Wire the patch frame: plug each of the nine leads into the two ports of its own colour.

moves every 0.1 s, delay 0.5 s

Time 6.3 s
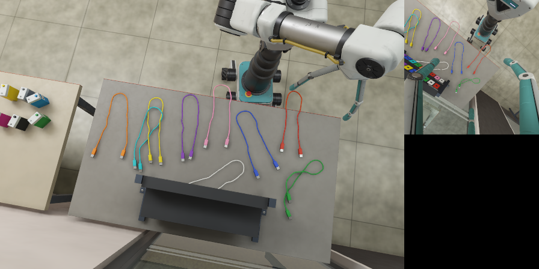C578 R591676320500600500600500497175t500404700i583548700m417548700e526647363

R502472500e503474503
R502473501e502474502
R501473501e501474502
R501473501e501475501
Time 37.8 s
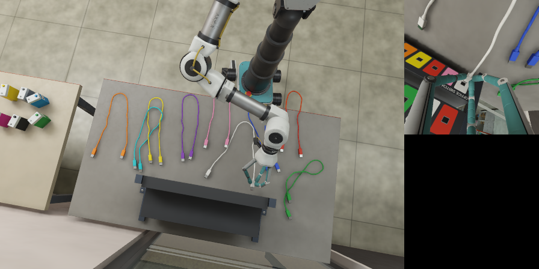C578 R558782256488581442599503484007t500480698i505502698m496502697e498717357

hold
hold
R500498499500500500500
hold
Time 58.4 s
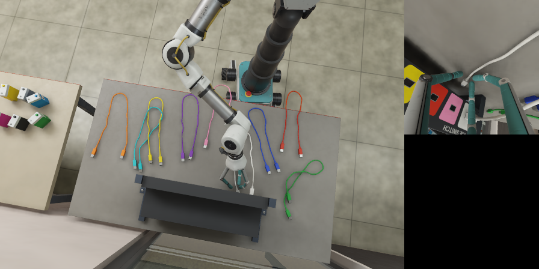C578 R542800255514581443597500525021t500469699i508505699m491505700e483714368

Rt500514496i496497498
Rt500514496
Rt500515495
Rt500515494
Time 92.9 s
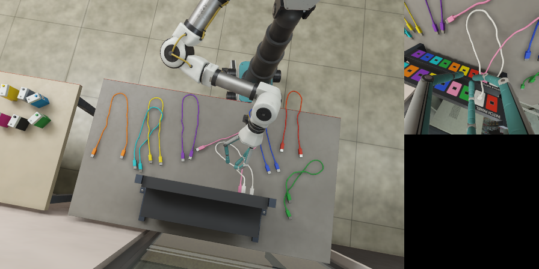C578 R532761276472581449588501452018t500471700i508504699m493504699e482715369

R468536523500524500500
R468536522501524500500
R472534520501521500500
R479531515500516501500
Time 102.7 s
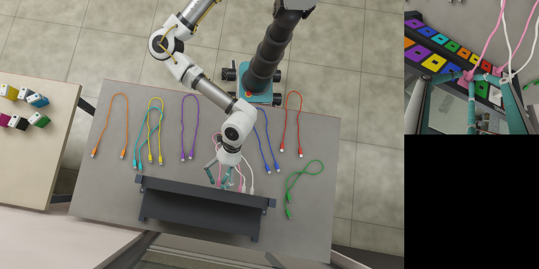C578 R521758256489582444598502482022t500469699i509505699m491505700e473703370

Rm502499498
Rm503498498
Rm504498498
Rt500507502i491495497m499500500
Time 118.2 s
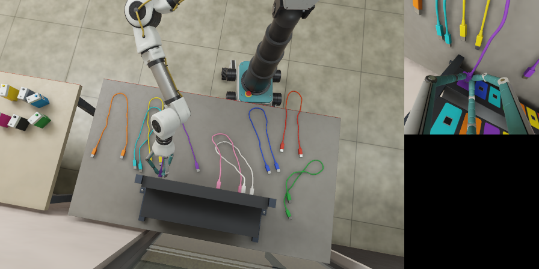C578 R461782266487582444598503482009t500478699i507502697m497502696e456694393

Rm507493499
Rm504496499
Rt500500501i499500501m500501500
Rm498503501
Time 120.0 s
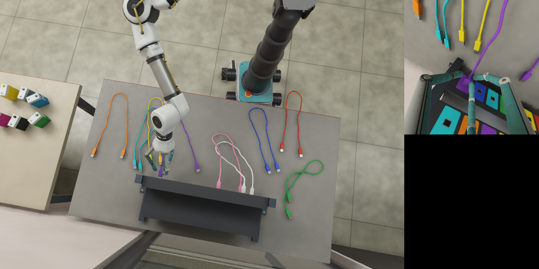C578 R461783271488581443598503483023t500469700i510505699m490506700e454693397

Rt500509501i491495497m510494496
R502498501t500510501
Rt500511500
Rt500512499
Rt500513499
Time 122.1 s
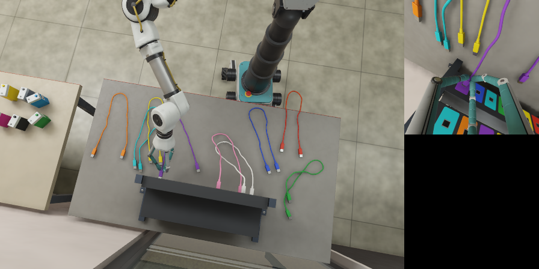C578 R461783271488581443599503483004t500487701i505503698m496505698e454693398

Rm507483495
R501498489m508481494
R502499494i494497498m508480493
R502499498m509480492
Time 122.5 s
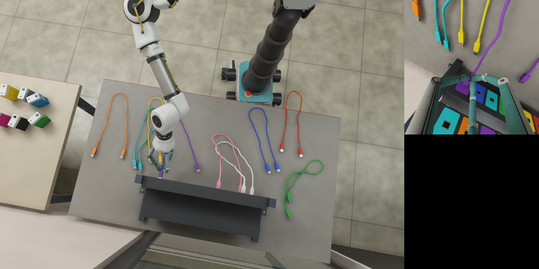C578 R460783270487582444598503483005t500487701i506502698m498506697e455694396

R502499501
R502499501
R502499501
hold
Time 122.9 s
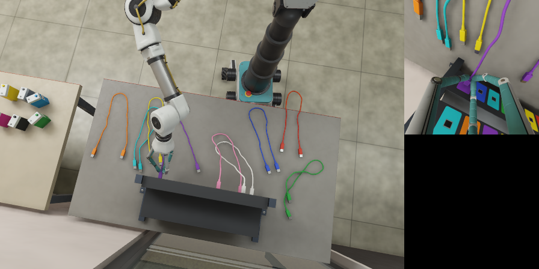C578 R460783269487582444598503482005t500488700i506503698m498506697e455694395

R502499500
Rm503493498
Rm505488496
Rt500490500i502502502m501493498
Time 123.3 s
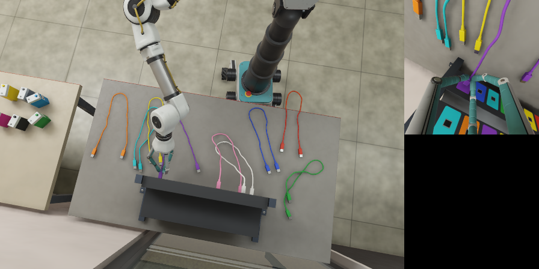C578 R460783269488581443598503483004t500487701i506503698m498506697e454694396

Rt500493498m499496498
Rt500494497m499498499
Rt500493498m497503501
Rt500487501m496506502
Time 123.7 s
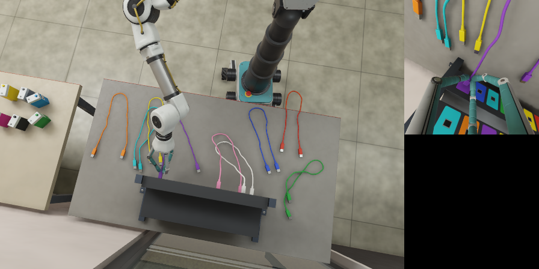C578 R460783269488581443598503483004t500488701i506503698m497506698e454694396

Rt500490502m494508503
Rt500495502m495506503
Rt500501500m499498501
Rt500502500m501494500
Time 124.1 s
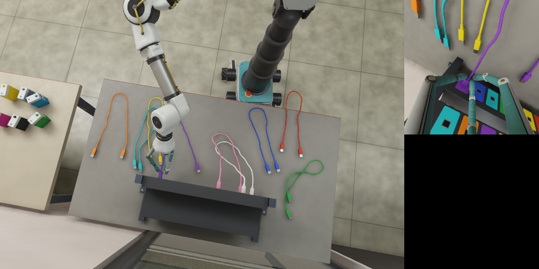C578 R461783269488581443599503483011t500479698i508505700m497504696e454694396

hold
Rt500501500m501497500
Rm500497500
Rm500496500
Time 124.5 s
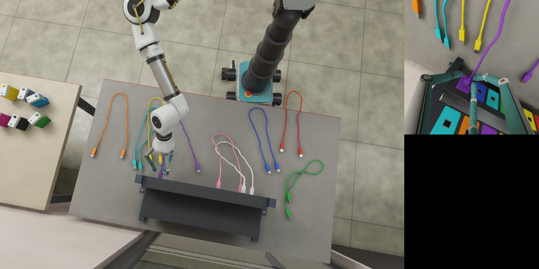C578 R461783269488581443599503483024t500469700i508505700m492511700e454694396

Rm501495500
Rm501494500
R501494503m501494499
R502487506
R509481511500498500500m501496498
R521479515500494500500m502496497
R536487517500488500500m501500498
R548502514500483500500m499504501
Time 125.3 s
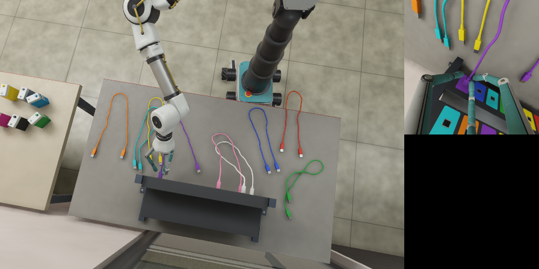C578 R461783269488581443599503483019t500471700i508505700m493504700e454694396

R555516511500480500500
R557523509500479500500
R557526508500479500500
R555527508500479500500
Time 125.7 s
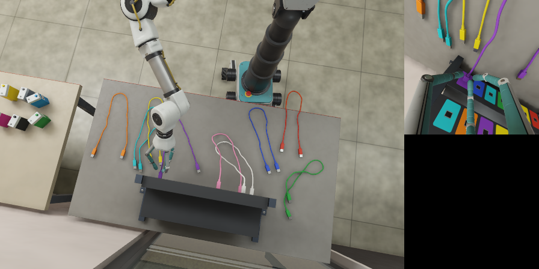C578 R464778272490581442599503487017t500471700i508505700m494500698e452690400

R546526507500482500500
R535525505500486500500
R521519504
R511511503500496500500
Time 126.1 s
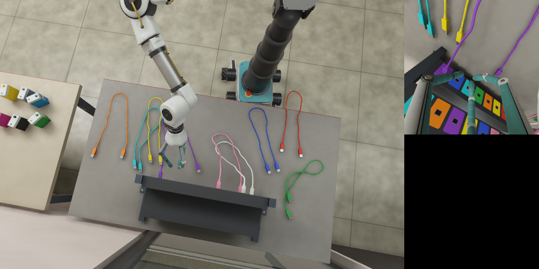C578 R482782275502581441600503508019t500471700i508505700m493504699e453693399

R505504502
hold
hold
hold
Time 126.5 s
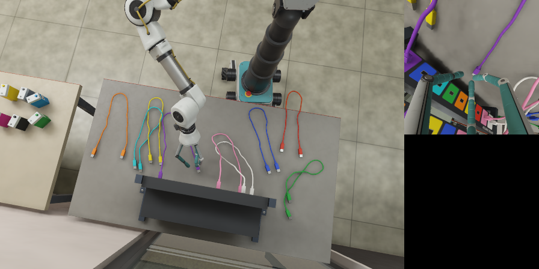C578 R497791277513581443596503527019t500471700i508505700m493504699e456697397

R502506500500500499500
R503513500
R503519500
R502517499
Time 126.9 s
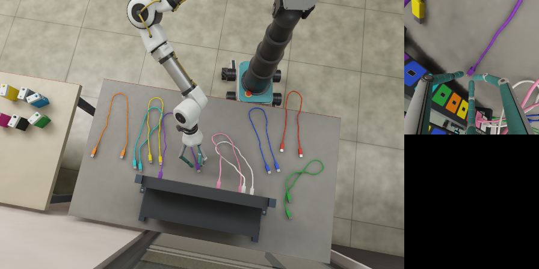C578 R498793278514581443596503529019t500471700i508505700m493504699e456698397

R501511500
R501505500
Ri500499500
hold
Ri503500501
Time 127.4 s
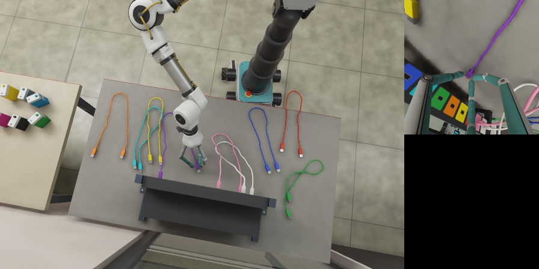C578 R499798277515581443596502529019t500471700i508505700m493504699e458701396

Ri505500501
Rt500510501i503500501m507496497
Rt500518495i494496496
Rt500519494i490493494
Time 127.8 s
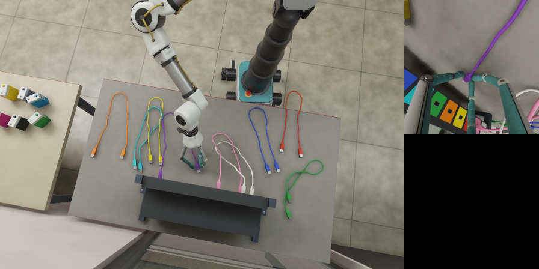C578 R499800277515581443596502529017t500471700i506504699m493504699e458702395

Rt500519494i489492494m506496497
Rt500519494i488490494m510492495
Ri487487492m514488492
Ri488484492m513486492
Ri489482492m512484492
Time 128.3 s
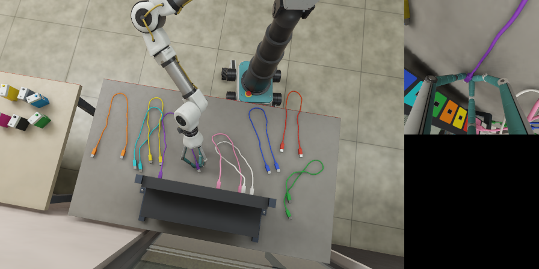C578 R499800277515581443596502529009t500481698i505504698m495504698e458702395

Rt500518493i490481492m511483492
hold
hold
hold
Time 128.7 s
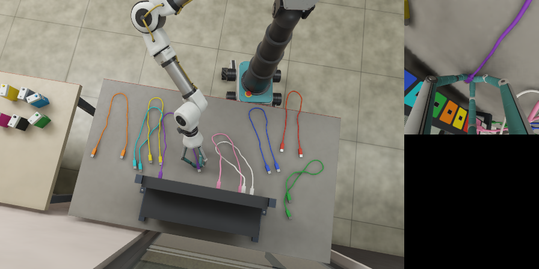C578 R499800277515581443596502529008t500483698i504505698m496505697e458702395

R501490501
R500480501
R497465500500504500500
R494454499500509499500
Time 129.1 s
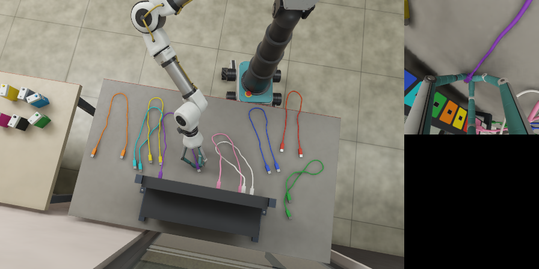C578 R499800277515581443596502529007t500480698i505502697m496502697e458702395

R490446497500514499500
R487443496501518499500
R484441495501520499500
R484440494501521499500
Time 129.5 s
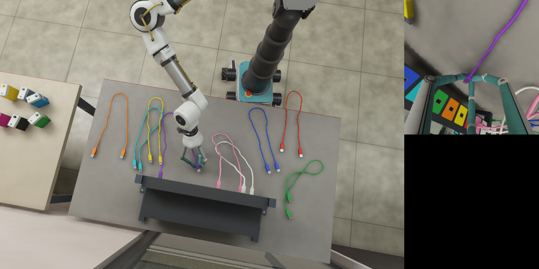C578 R498796277515581443596502529007t500480698i505502697m496502697e457700396

R484442494500521499500e494481498
R485445493500520499500
R487458489500516499500
R490472486500511499500
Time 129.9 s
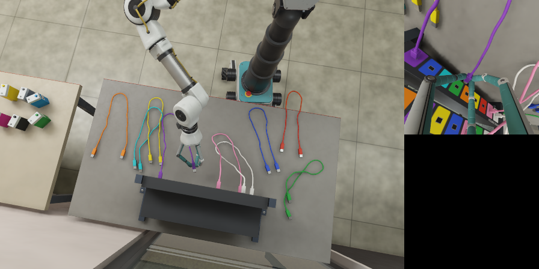C578 R494778275506581442599501511007t500480698i505502697m496502697e454693398

R495486488
hold
hold
hold
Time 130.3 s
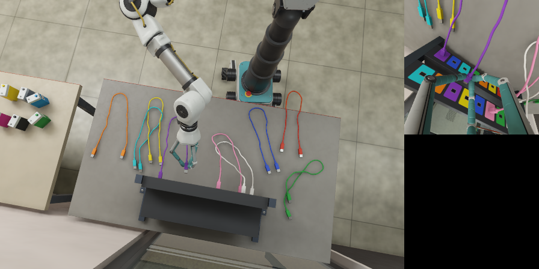C578 R487761273494581442599500489007t500480698i505502697m496502697e453688396

hold
hold
R501499495502501500500
R501498489504502500500
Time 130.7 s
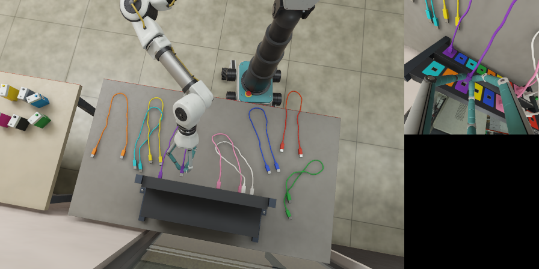C578 R486758269492581442599499484007t500480698i505502697m496502697e453689394

R501498486
R501498487503502500500
R501498490
R500498492
R499498492
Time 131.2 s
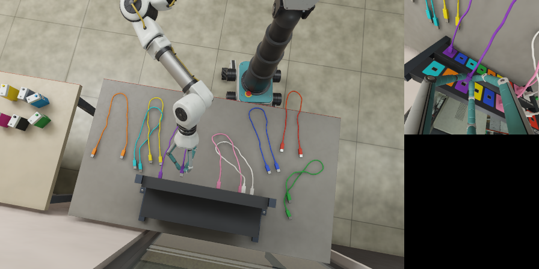C578 R485758269491582443599499483007t500480698i505502697m496502697e454689392

R499499492
R499498494
R500497495
hold
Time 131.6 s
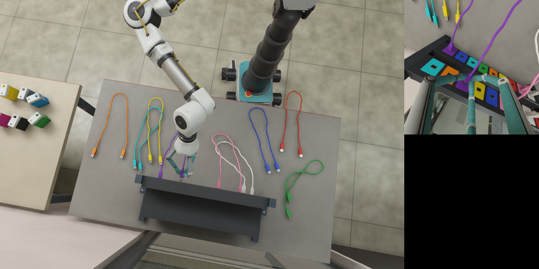C578 R485758264490584446598499482007t500480698i505502697m496502697e457691387

hold
R501498497
hold
R501499496499500501500
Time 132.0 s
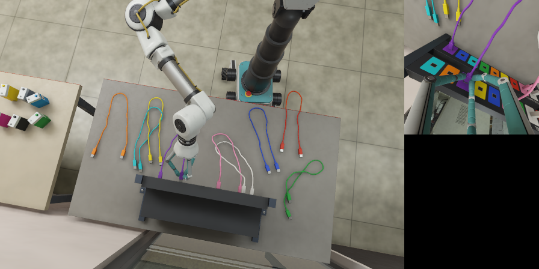C578 R485758263490584447598499481007t500479698i507501697m498502696e457691386

R502499496500500504500
R502499495500500503500
R501498496499499498500
R500497498498499495500
R500497498498499497500
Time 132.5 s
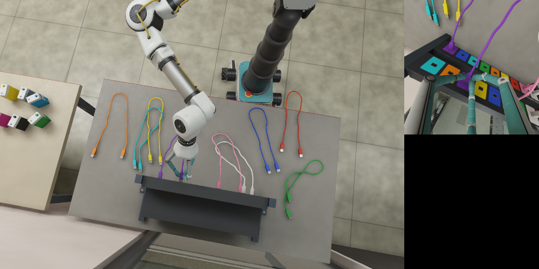C578 R485758263490584447598499481008t500479698i507501697m498502696e458692386

R501498498499499500500
hold
hold
hold
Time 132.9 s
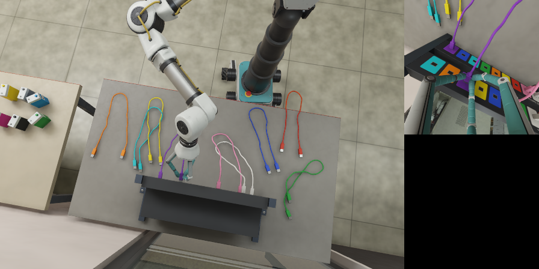C578 R485758262489584447598500481008t500479698i507501697m498501696e458692385

Rt500489500i507504500m489506503
Ri508505500m487508504
Rt500488500i508505499m486508504
Rt500495501i503503501m494504502
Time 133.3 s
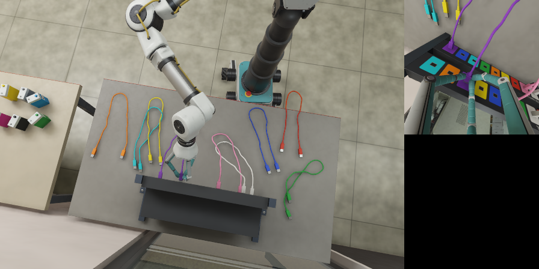C578 R485758262491584446598499481008t500479698i507500697m498501696e458692385

Rt500502501i498499501m495502502
R502498500t500505500i496498501m497500501
Rm499498500
Rt500502500i498499500m500497500
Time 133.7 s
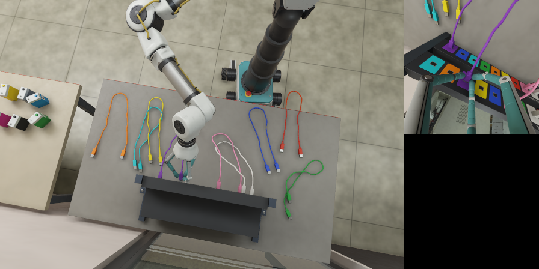C578 R485758261491584446598499481024t500470698i513504697m491506698e458692385

Rm501496499
Rm501496499
Rm501498499
Rm500501500
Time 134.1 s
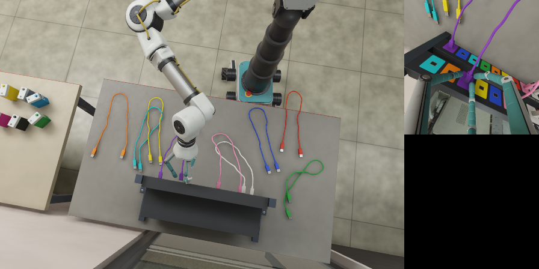C578 R485758261491584446598499482023t500471698i512504698m490506699e458692386

Rm500503500
hold
hold
hold
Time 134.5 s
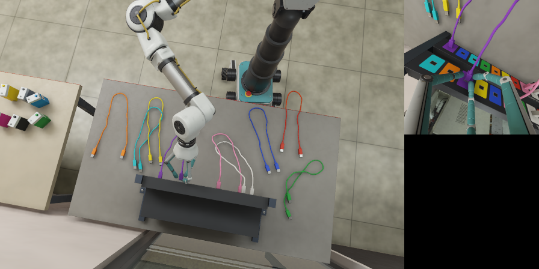C578 R485758261491584446598499482019t500472699i511503698m492502697e458692385

R501500507499500501500
R501501513497500501500t500499500m499500501
R500503519496499501500i499501501
R500502520496499500500t500498501m499500502
R501501515i499502501
hold
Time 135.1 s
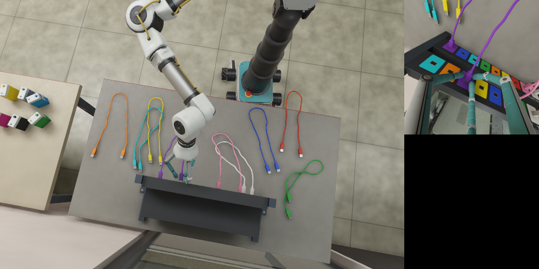C578 R485758261491584446598499482020t500472699i511503698m492505697e458692386

hold
hold
hold
Rt500508501i490495497m509494496
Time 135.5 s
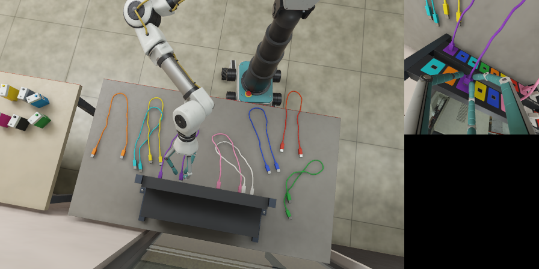C578 R484759266491581443598499482022t500470699i510504699m490506699e455691392

Rt500510501
Rt500511500m510494495
Rt500512499m509495497
Rt500512499m507497498
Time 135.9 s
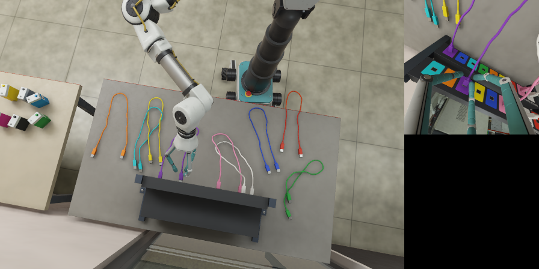C578 R485759267491581442598499483023t500469700i510506699m490506700e455690392

Rt500513498m506497498
Rt500512497m508494496
Rm512489493
Rm513485493
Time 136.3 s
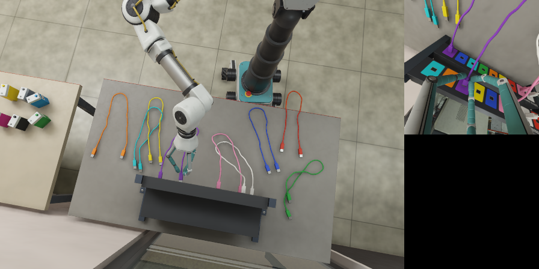C578 R485759267491581442598499483007t500481700i504501697m494503698e455690392

Rm512485493
Rm506492496
Rm507491496
Rm506492496
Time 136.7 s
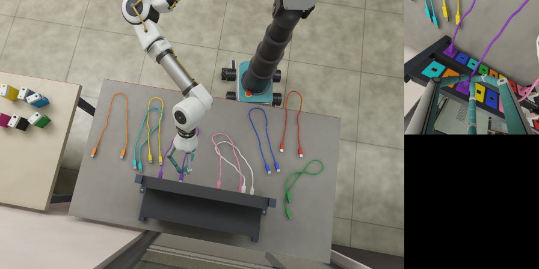C578 R484759267491581442598499483005t500486701i504502698m495506698e455690392

Rm505494497
R501498499m504495498
R502498497
R501497494
R501497490
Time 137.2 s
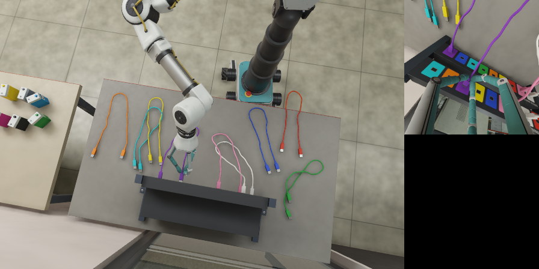C578 R485759267491581442598499483004t500486701i504502698m496505698e455690392

R499497486
R499496482m504491497
R498496480t500508498i494497498m505486496
Rm507481494
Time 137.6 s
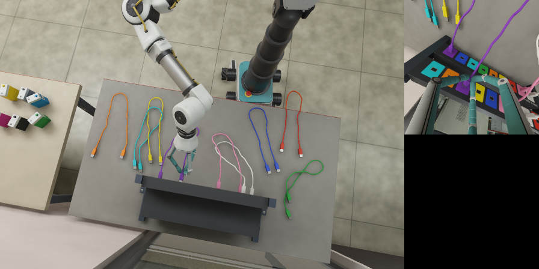C578 R485759267491581443598499483004t500487700i505503698m496506698e455691392

R500497486m507481494
R501499495
R501499499m507481494
R501499501
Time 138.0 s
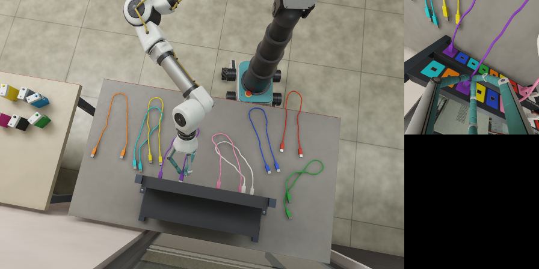C578 R484759266490582444598499482005t500487700i507502698m499506697e456692389

R501499502
Rm503494497
Rm505492496
R501499500m506490495
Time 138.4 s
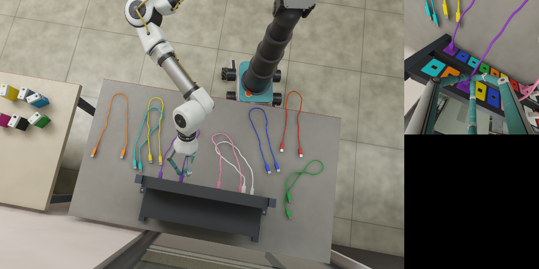C578 R485759265490582443598499482005t500485701i506501698m498504697e456692389

Rm504493497
Rm503495498
Rt500490500i502502502m496499502
Rt500494498
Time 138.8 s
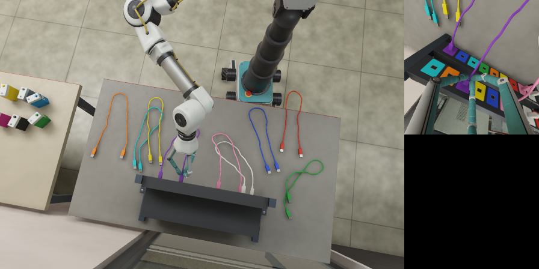C578 R485759265491581443598499482004t500486701i505502698m497505698e455691390

Rt500494498
Rt500490499m492499503
Rt500487501m488500504
Rt500491502m485500505
Rt500497501m483500504
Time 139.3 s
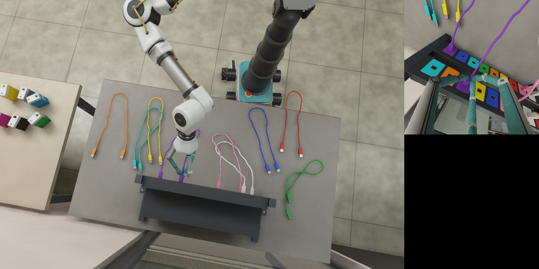C578 R485759265491581442598499483010t500480700i508503699m497505698e455691390

Rm483500504
Rm483501503
Rm494500500
Rm507499497
